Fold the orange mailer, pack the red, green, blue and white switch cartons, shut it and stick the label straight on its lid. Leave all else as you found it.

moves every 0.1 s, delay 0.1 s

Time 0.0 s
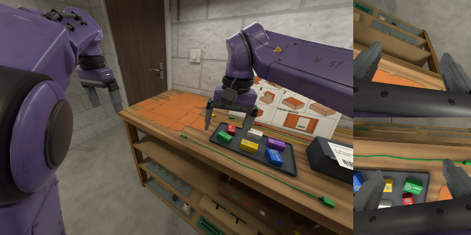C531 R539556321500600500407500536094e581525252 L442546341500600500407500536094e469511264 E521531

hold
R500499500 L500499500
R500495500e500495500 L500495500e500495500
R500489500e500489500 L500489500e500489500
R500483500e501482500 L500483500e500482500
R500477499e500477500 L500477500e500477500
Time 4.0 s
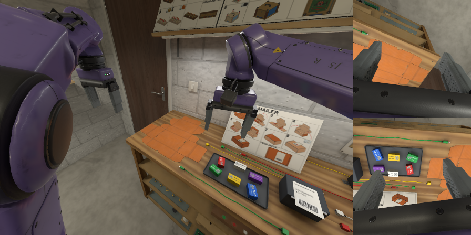C531 R540557322501600502407500536094e582526253 L442546341500600500407500536094e469511264 E521531

R510511521508499497500
R512514526511498496500
R513517531514498496500
R513519536516497496500
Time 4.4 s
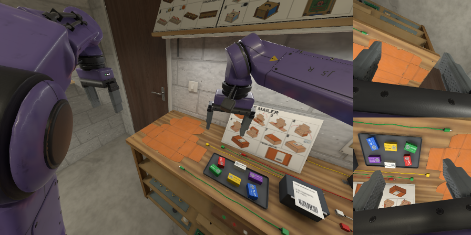C531 R544561330505599513406500534094e584528254 L442546341500600500407500536094e469511264 E521531

R512519540519496496500
R510519544521495497500e513511505
R507519547523494498500e514512504
R502518549525492499500e516514505
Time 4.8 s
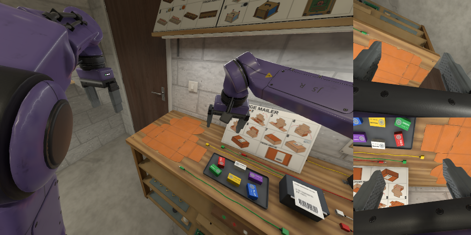C531 R547568344507594534404497529094e588531256 L442546341500600500407500536094e469511264 E521531

R497516549527490501500e518516506
R490514547528488504500e520518505
R483511544529486507500e521520505
R475507539529484509500e521522504
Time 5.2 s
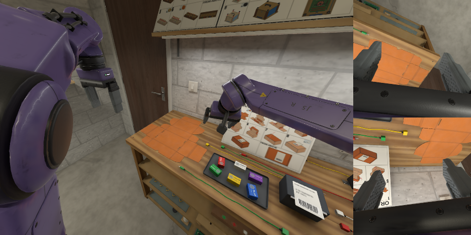C531 R545573360499579561402487515094e594537258 L442547341500600500407500536094e469511264 E521531

R468502532530482511500e521523504
R464495525531480514500e522524502
R462486517532478515500e523524500
R463476508533476516500e523522497
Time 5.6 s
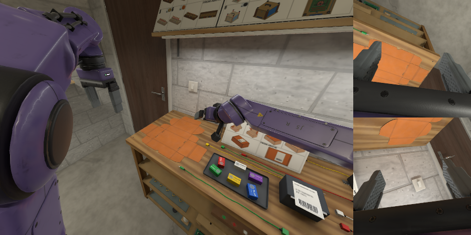C531 R534572369475554581404474488094e600544259 L442547341500600500407500536094e469511263 E521531

R466467498534474515500e523520494
R469461486534471513500e523518491
R473460473533468508500e523515489
R478466461530465502500e523513486
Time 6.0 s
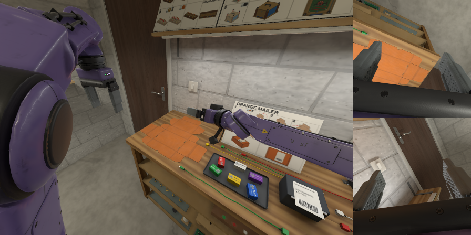C531 R524561367445516582418472450094e607550257 L442546341500600500407500536094e469511264 E521531

R484480450525463495500e523512484
R491500444519462487500e522512483
R500521441512464479500e520509482
R511542444506467472500e518507482
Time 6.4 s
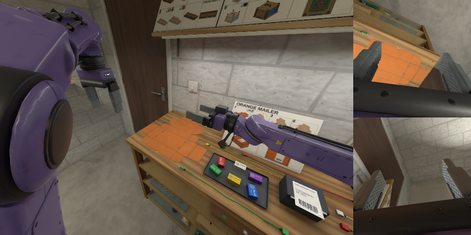C531 R520557350417506556444495417094e614553252 L442547341500600500407500536094e469511264 E521531

R524559448500472466500e516506482
R538571455495478461500e515506482
R552577463491485457500e514506483
R565576471490492455500e512505484
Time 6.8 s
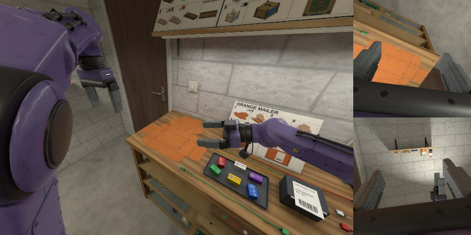C531 R530578335414540532470511405094e620556245 L442546341500600500407500536094e469511264 E521531

R576572478489498455500e511504484
R584564484490503455500e510504485
R588554488491507457500e509504486
R588543491492510460500e507503488
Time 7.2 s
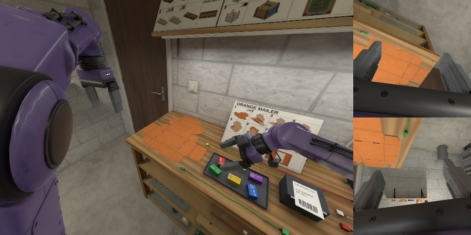C531 R555599329444579525476514404094e624558240 L442547341500600500407500536094e469511264 E521531

R585532493494512463500e506503489
R578523495495512467500e505502490
R570515495497512471500e504502493
R559509496498511476500e504502493
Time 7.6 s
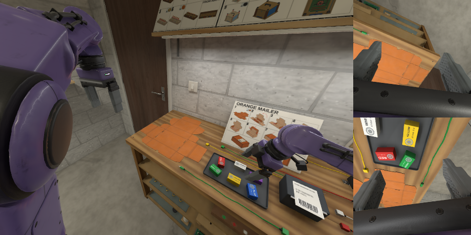C531 R581608327480595525470518406094e626559237 L442546341500600500407500536094e468511264 E521531

R548505497499509480500e503501494
R536502497500507485500e502501496
R523501498500505490500
R512500499
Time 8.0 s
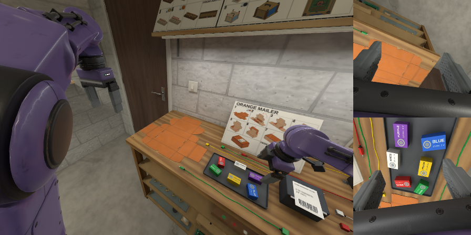C531 R594610326500597525466524409094e627559235 L442546341500600500407500536094e469511264 E521531

hold
hold
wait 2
L501502500499501500500
L501509501497502501500
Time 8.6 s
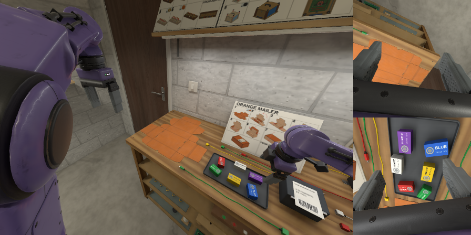C531 R595610326502597525465524409094e627559235 L442546341500600500407500536094e469511264 E521531

L502519503493504502500e496500509
L504530505489507504500e493501514
L505540507485510505500e490501520
L507550506481514507500e489503526
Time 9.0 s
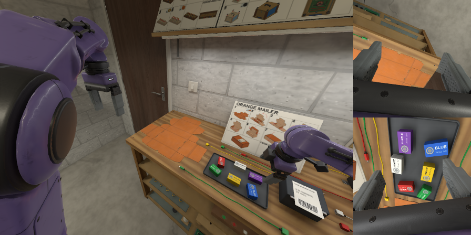C531 R595610326502597525465524409094e627559235 L443553342497600492409501541094e467511268 E521531

L510559505479518507500e487505531
L513566503477523508500e485507534
L515570501476527507500e482510538
L518572499476531507500e480513541
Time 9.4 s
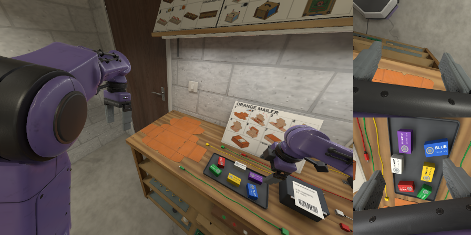C531 R595610326502597525465524409094e627559235 L446572343485594470419506558094e462514278 E521531

L521572497477535505500e478516542
L525571496479539503500e476520543
L530567497482542499500e474523542
L536563498486543496500e472526541
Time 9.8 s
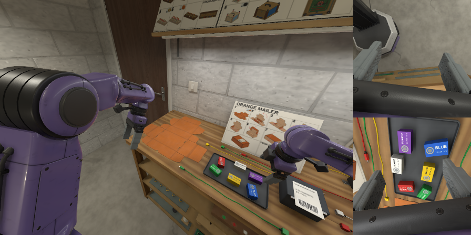C531 R595610326502597525465524409094e627559235 L453596342464582456447521582094e455520293 E521531

L542556500491544491500e470529539
L547549502495543487500e468531536
L552540505500541483500e466533533
L556531508505536480500e465535530
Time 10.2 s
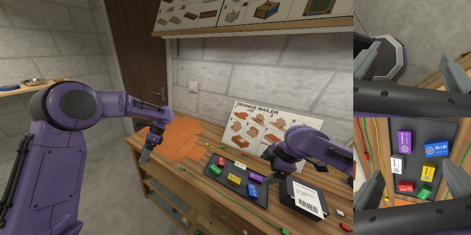C531 R595610326502597525465524409094e627559235 L466615343452582468494534594094e445529305 E521531

L558521511508530477500e464537526
L557511514511524475500e464538522
L554502516513517473500e464538518
L548494519514511473500e464537514
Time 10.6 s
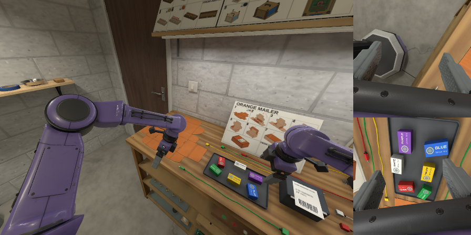C531 R595610326502597525465524409094e627559235 L485622346466594490534522591094e434541313 E521531

L541488521514505473500e466535510
L532483523514501475500e468533507
L524480524513498477500e471530504
L516479524511497480500e474526501
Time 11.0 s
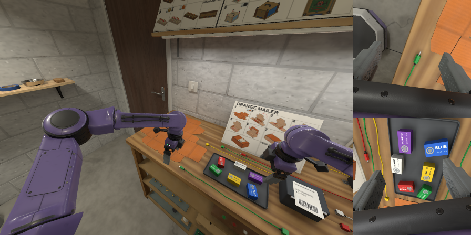C531 R595610326502597525465524409094e627559235 L498618353494600506543497590094e424552316 E521531

L510480522510496483500e478521499
L505482518508496487500e483517499
L503486513506497491500e487513499
L501491508504498494500e492507499
